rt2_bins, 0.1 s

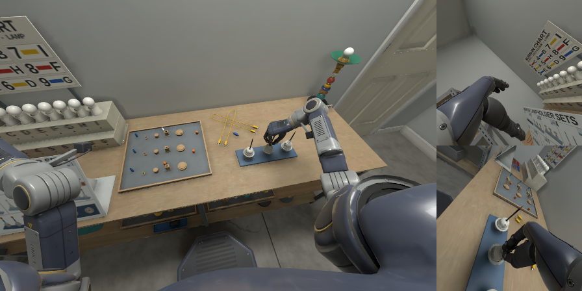R 505 -362 107, 0 0 -100, 29 96 0, 2, tips 15 36 125, 23 51 126, 6 55 126, -10 40 66, -21 39 60. L 398 458 392, 34 71 -62, -45 -46 -77, 96, tips 15 12 123, 21 -106 124, 4 -106 125, -13 -107 122, -28 -104 102. Base. Head -11 54. Camera 106 -15 711, 58 -12 -81, -20 -98 0

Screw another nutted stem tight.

0 128 128 128 128 128 85 255 128 129 128 128 128 128 128 128 128 128 128 127 128 128 127 128 128 128 128 128 128 0 128 128 128 128 128 128 128 128 128 128 128 128 128 128 128 128 128 128 128 128
